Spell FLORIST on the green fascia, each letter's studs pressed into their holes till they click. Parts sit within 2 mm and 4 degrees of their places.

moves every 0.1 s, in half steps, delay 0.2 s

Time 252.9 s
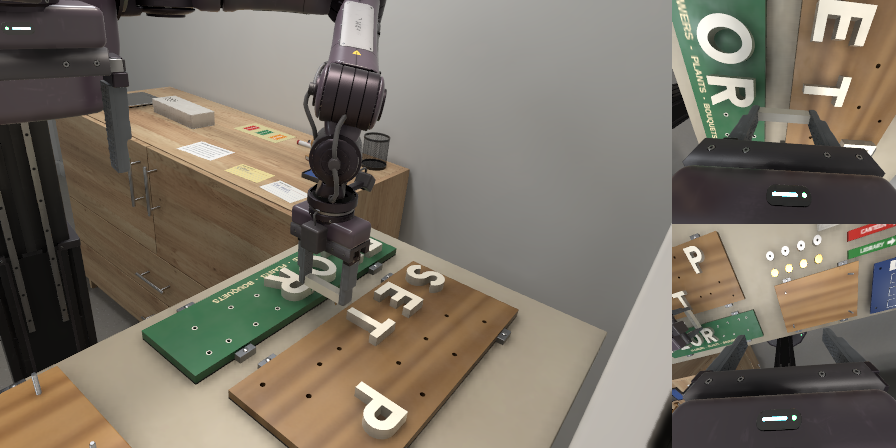C527 R444542342500600500423500436110e369439355 L501607404500600500577500436069e508507470

L427516522
L451528513
L474528506
L490520503
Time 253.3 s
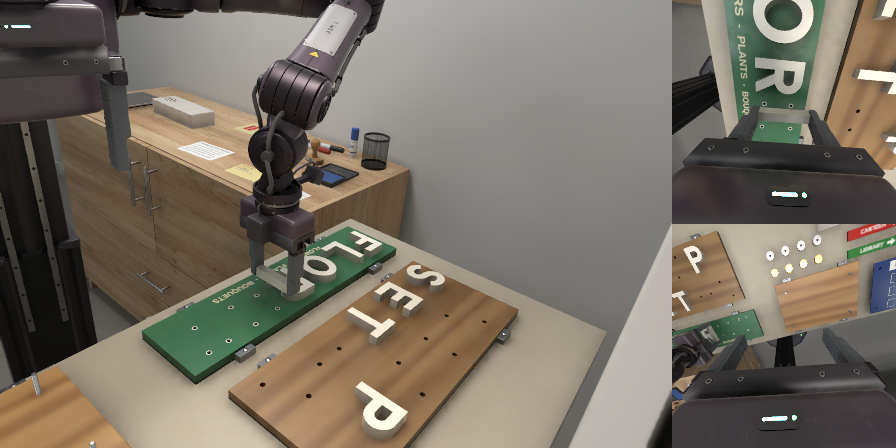C527 R444541342500600500423500436110e369439355 L483610409500600500577500436069e507509472

L496510500
hold
hold
hold
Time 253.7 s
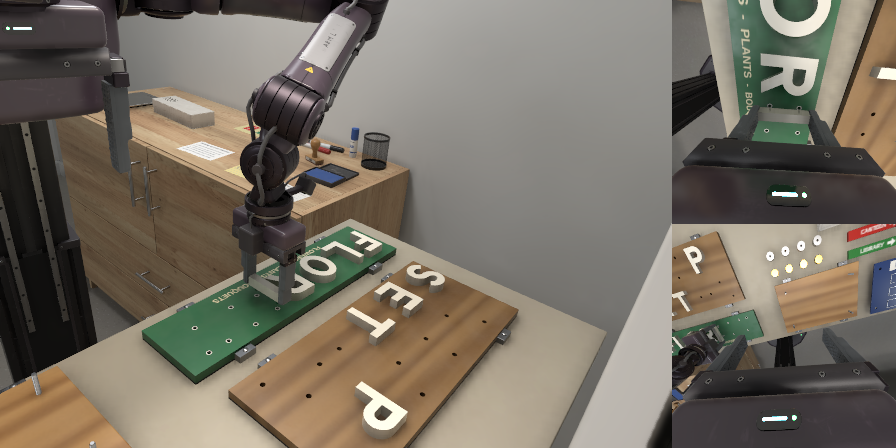C527 R444542342500600500423500436110e369439355 L481614410500600500577500436069e508511470

hold
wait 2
L500498500
hold
hold
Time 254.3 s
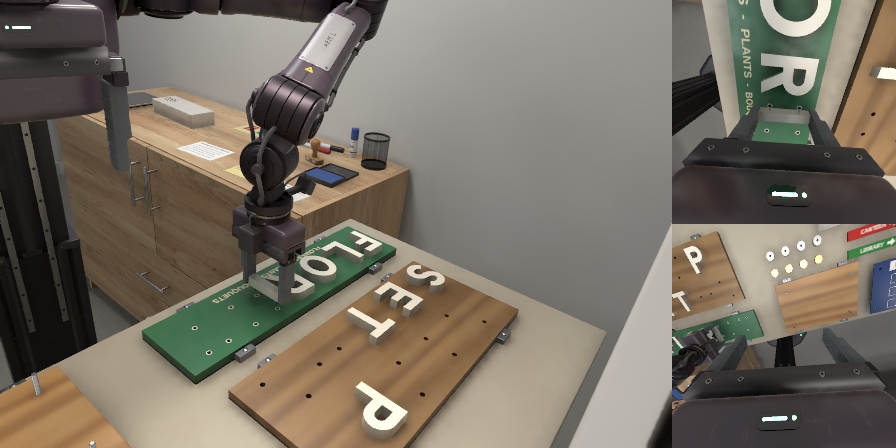C527 R444541342500600500423500436110e369439355 L481614410500600500577500436069e508511470

hold
L496506500
L496510500
L496510500
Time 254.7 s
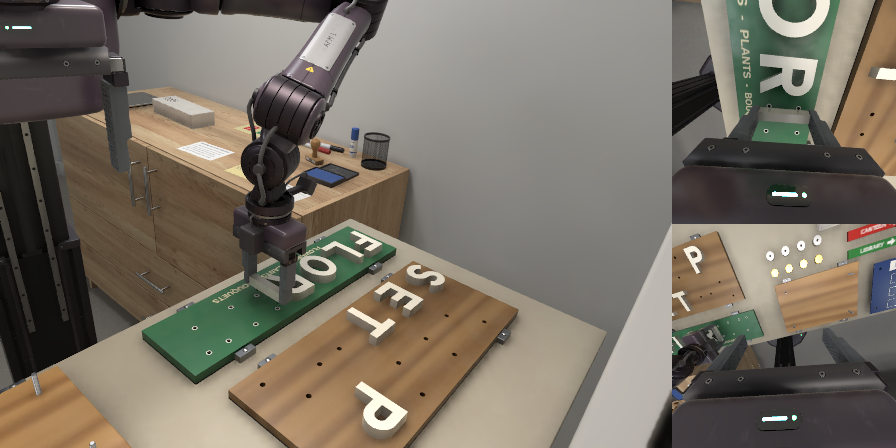C527 R444541342500600500423500436110e369439355 L482614410500600500577500436069e508511470

L498508500
L498508502
L498506502
L496504500
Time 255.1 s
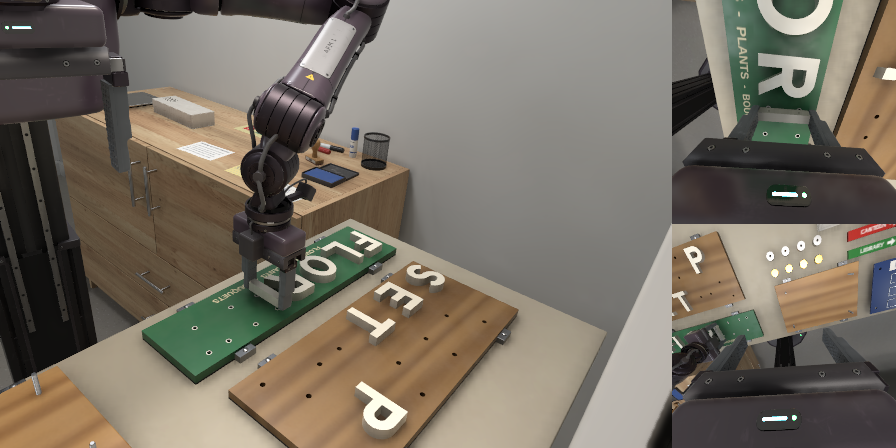C527 R444541342500600500423500436110e369439355 L482616409500600500577500436069e508512469

L496500500
hold
hold
L498504500
L498510500
